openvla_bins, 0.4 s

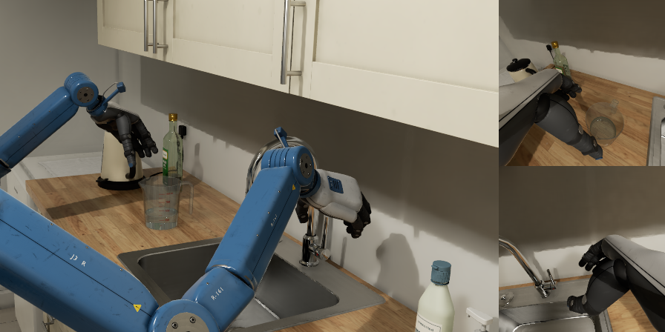R 177 114 1427, -8 55 83, 99 -5 12, 80, tips 21 16 176, 30 117 178, 6 117 178, -18 118 172, -39 121 155. L -327 -33 1887, 41 90 14, -22 24 -94, 136, tips 21 13 176, 30 -149 177, 5 -146 178, -18 -146 173, -40 -145 147. Camera 1589, 4 -97 -25

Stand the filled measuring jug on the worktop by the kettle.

128 128 128 128 128 128 150 128 128 128 128 128 128 128 128 128 128 128 128 128 128 128 122 123 128 128 128 128 255 128 128 128 128 129 128 128 128 128 128 128 128 128 128 128
